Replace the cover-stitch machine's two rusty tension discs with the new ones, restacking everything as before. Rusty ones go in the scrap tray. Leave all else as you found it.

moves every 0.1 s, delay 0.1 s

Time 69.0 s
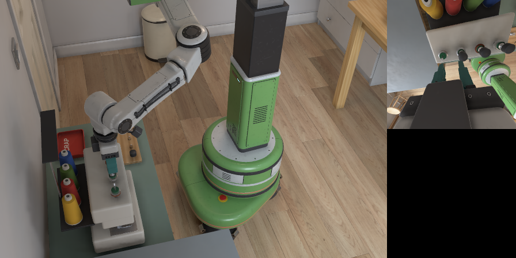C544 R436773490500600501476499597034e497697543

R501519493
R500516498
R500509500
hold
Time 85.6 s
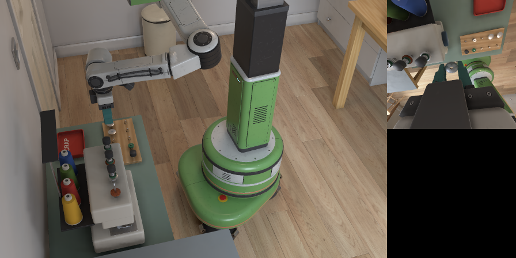C544 R425779555500600500476500597031e506704548

R492530545
R492536540
R493541535
R494544532
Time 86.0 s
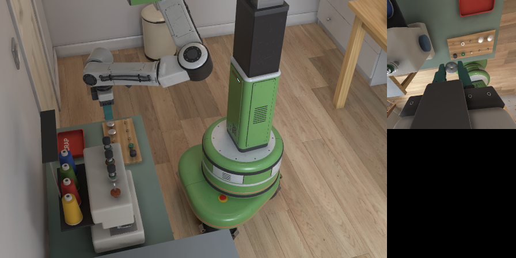C544 R421793573500600500476500597031e500716549

R495546529
R495546528
R495546527
R495547527
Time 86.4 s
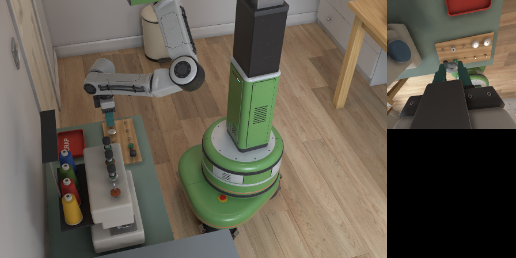C544 R419813586500600500476500597031e493731553

R495547527
R495547525
R497544519
R498539511
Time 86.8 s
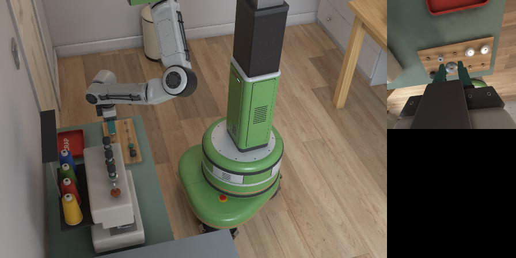C544 R417833597500600500476500597031e487744560

R500528505
R500517501
R500507500
hold
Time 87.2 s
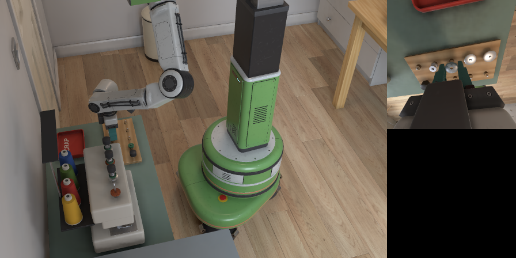C544 R417844598500600500476500597031e484750564

hold
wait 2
R500504500
R501509500
R501510500
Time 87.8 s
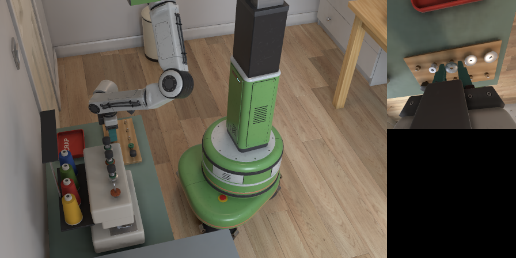C544 R417845598500600500476500597031e484750565

R500508500
R499507500
R500506500
hold
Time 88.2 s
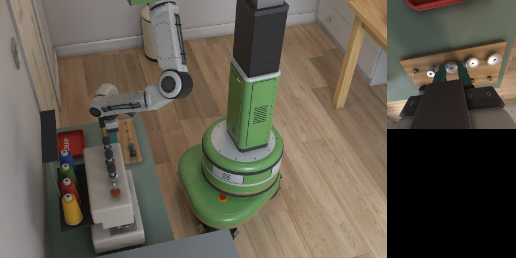C544 R417849598500600500476500597031e483751566

hold
R500500500
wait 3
R500500500500500500510
R500500500500500500509
hold
hold
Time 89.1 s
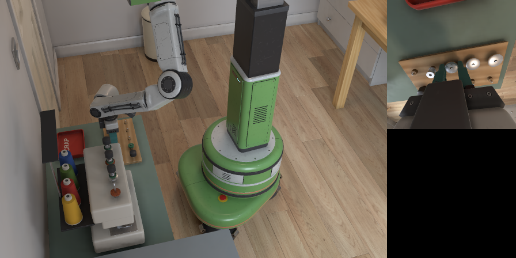C544 R417850598500600500476500597032e483752566

hold
hold
R500499500
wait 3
R500494500500500500503
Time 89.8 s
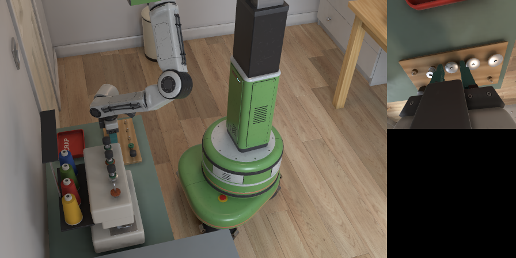C544 R417849598500600500476500597040e483752566

R500486500
R501474498
R501463495
R502454489
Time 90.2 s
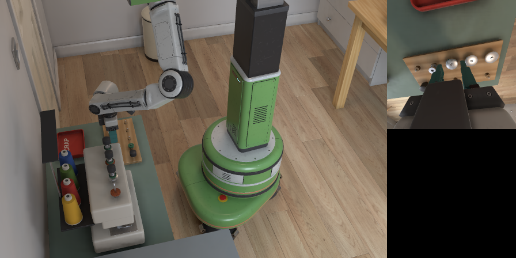C544 R417844598500600500476500597043e484749564

R503450483
R505451475
R506453470
R506454468
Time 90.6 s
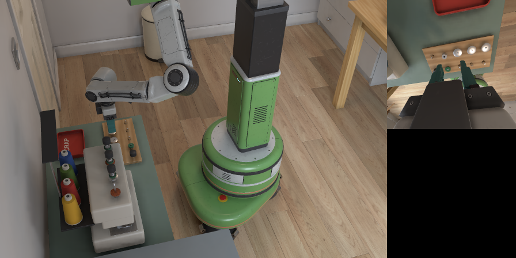C544 R418823591500600500476500597043e489739557

R506455467
R506455466
R507455465
R507456465
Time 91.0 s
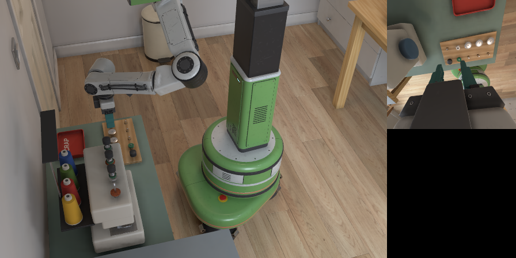C544 R421804577500600500476500597043e496724550

R507458464
R507460461
R508464457
R508469454
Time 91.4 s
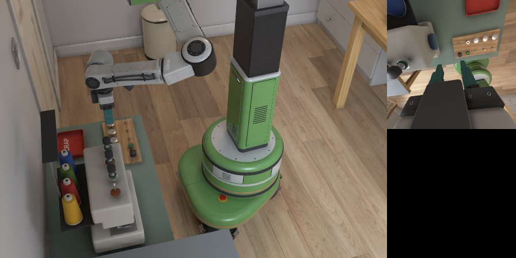C544 R424786562500600500476500597043e503709548

R509475451
R510481448
R510487446e505487500
R510492445e500489498
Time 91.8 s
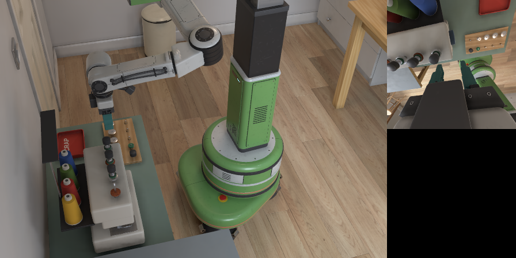C544 R427775541500600500476500597043e508701548

R510496445e496494497
R511499445e493497496
R511500445
R510500445
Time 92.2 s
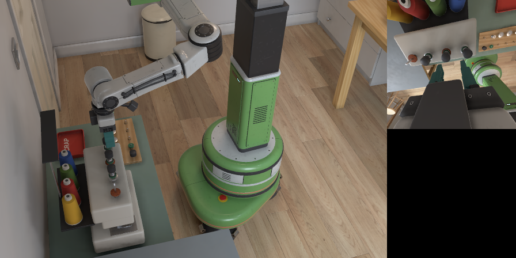C544 R431772517500600501476499597043e506698547

R510500446
R509501450
R508502457e481501493
R505510470e484503495
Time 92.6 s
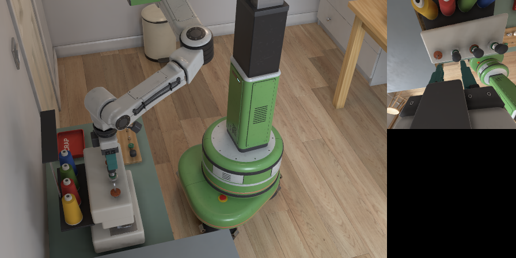C544 R436772494500600501476499597043e499699544

R503518482
R501519492
R500514497
R501508500
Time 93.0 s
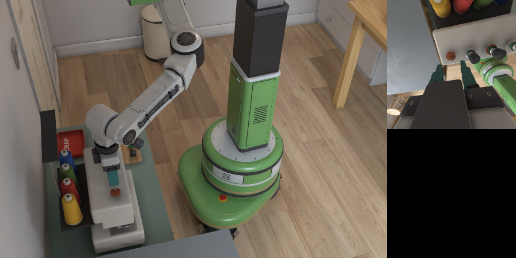C544 R437778485500600501476499597043e493702542

hold
R500500501
hold
hold
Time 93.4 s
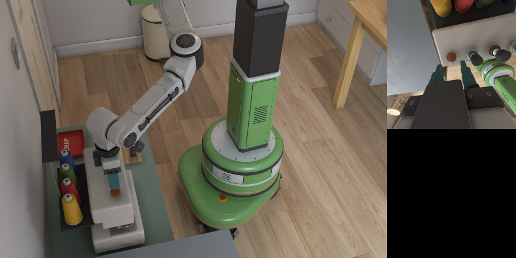C544 R437780485500600500476500597043e493703543

hold
R499503500
R499508500
R499515500
R500521500
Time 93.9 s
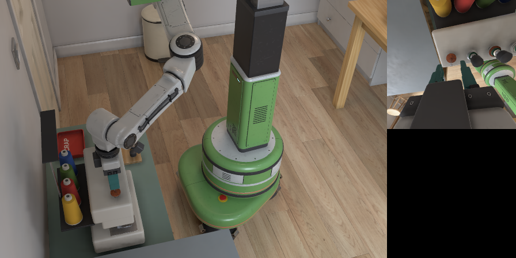C544 R437782485500600500476500597043e493704543

R500524501
R500523500
R501518500
R501511500
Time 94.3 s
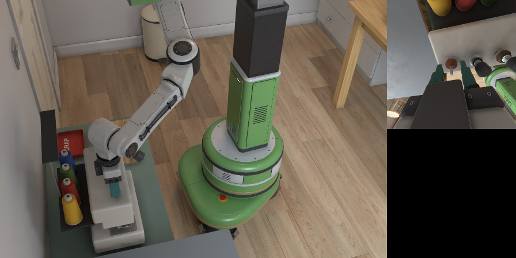C544 R437791485500600500476500597043e490710543

hold
hold
R500500500
hold
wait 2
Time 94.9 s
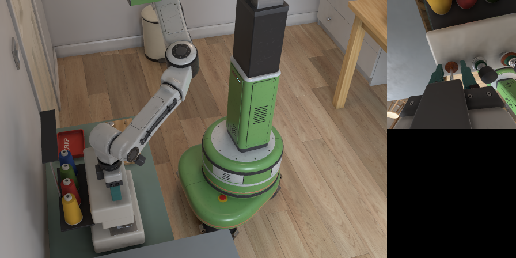C544 R437795485500600500476500597043e490712544

R500499500500500500494
hold
R500499500500500500494
hold
R500500501
R500500501500500500494e500496499
hold
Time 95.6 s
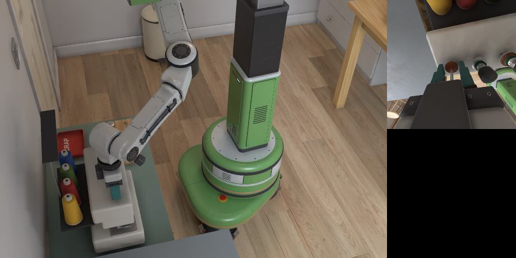C544 R437795485500600500476500597037e490712544

R500499500500500500494
hold
R500500500500500500494
R500500500500500500494
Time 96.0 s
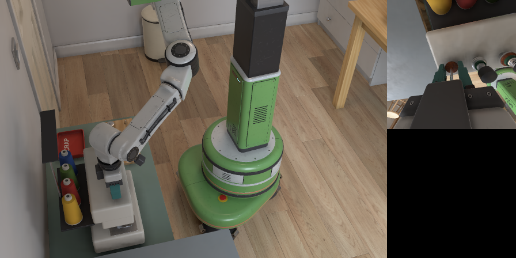C544 R437794485500600500476500597032e490711543

hold
R500500500500500500494
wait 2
R500494501
R500486501
R500473500
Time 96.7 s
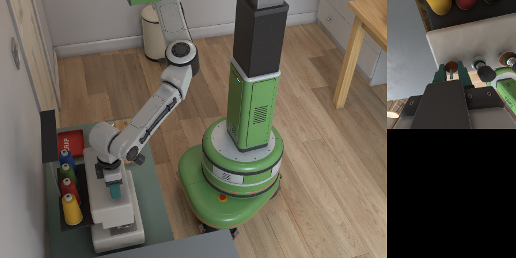C544 R437793485500600500476500597031e490710543

R500464500
R499463505
R497469512
R494481523e515486503
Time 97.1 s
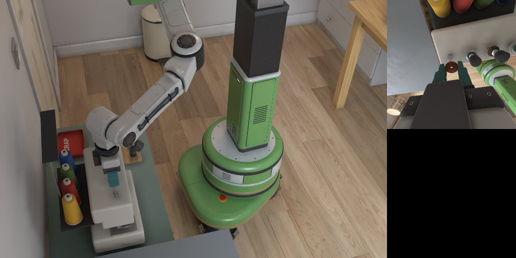C544 R436779486500600500476500597031e494704543

R491491535e517490505
R488497546e517496506
R487499552501501500500e517498507
R487500555e513501506
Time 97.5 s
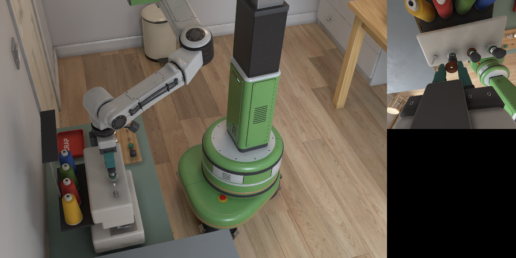C544 R432775502500600500476501597031e500700545

R486500555e508501504
R485501555e504501502
R485502555e502502501
R483504554e496506499
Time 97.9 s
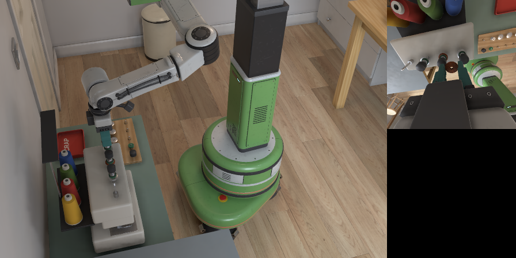C544 R427776526500600500477500597031e505700546

R480507552e488508496
R477513550
R475518547500501500500
R472524542
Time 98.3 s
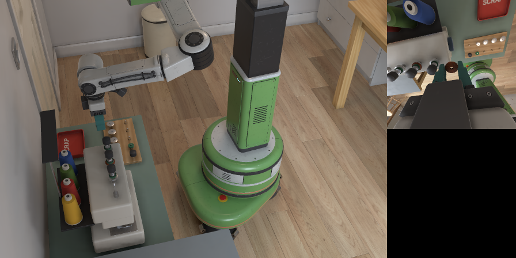C544 R418780548500600500477500597031e500703545

R470528538
R468532533
R468534529e460526499
R467536526
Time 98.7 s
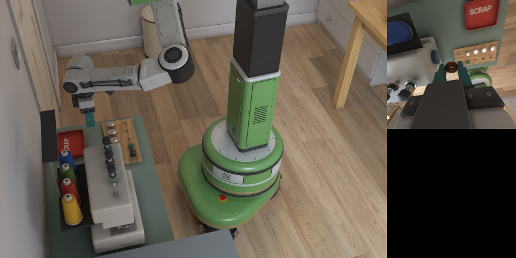C544 R405793563501600500478500597031e485714543

R467537525
R466537525
R466537524
R467538524
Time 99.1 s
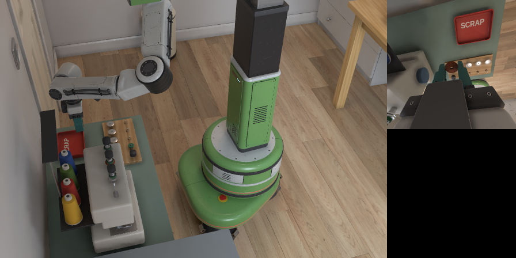C544 R391809574501600500478500597031e468726546

R467537525500501501500
R467537524e461522519
R469537522e462520521
R477537517e472519521
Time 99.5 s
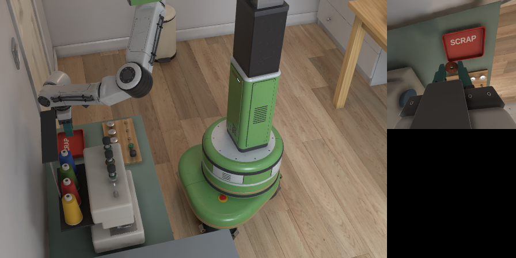C544 R377825584501600500478500598031e451737553

R486535510e482517518
R494527504
R499518501
R501508500
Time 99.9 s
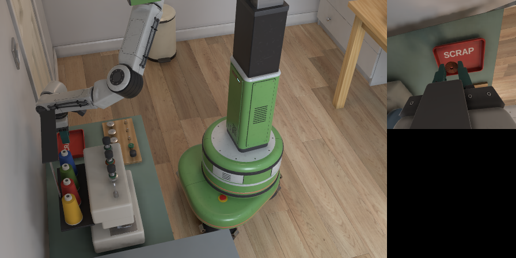C544 R372838589500600500478500598031e442744561

hold
hold
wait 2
R502505500
R504510500
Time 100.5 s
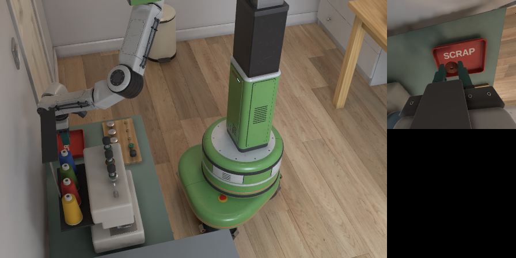C544 R372840588500600500478500598031e442745562

R506515501
R507517501
R505521501
R502522501
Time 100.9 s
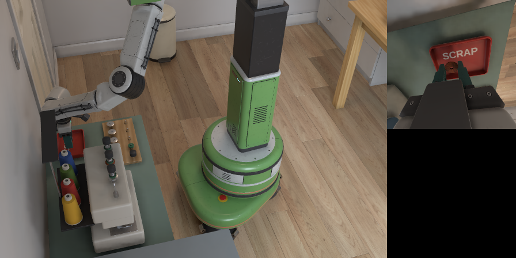C544 R374846589500600500478500598031e443748564

R500517500
R500510500
hold
R500501500
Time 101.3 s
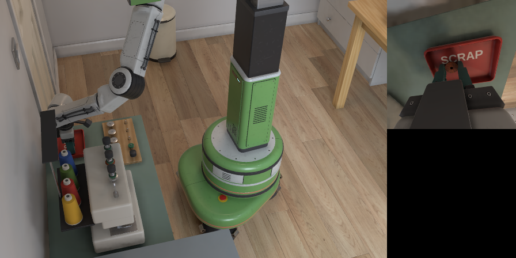C544 R375853589500600500478500598031e442751567

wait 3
R500499500500500500510
R500499500500500500509
hold
R500500500
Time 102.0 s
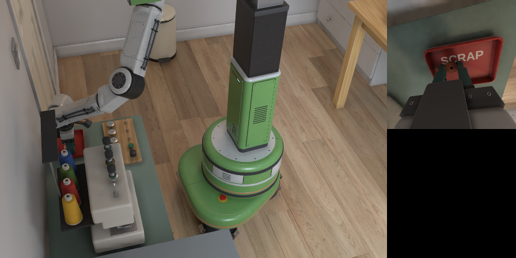C544 R375853589500600500478500598032e442751568

hold
hold
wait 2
R500494500
R501487501
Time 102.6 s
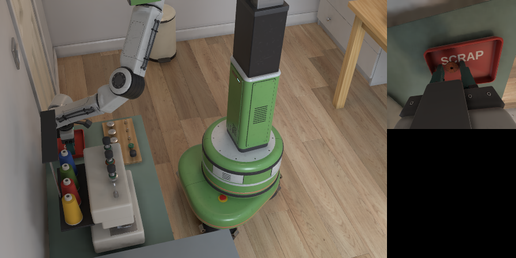C544 R375853589500600500478500598040e442751568

R503479502e505490488
R508474505
R520477511
R531484517
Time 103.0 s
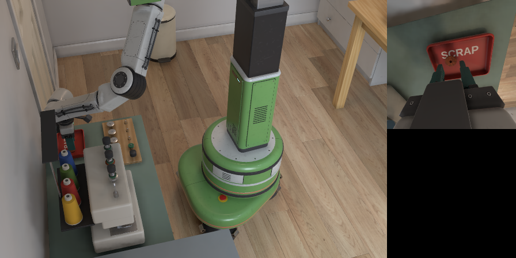C544 R376845590500600500478500598040e445748563

R539489523500499499500
R545491526e530498494
R547491527500499500500e531497495
R547491526e530497496
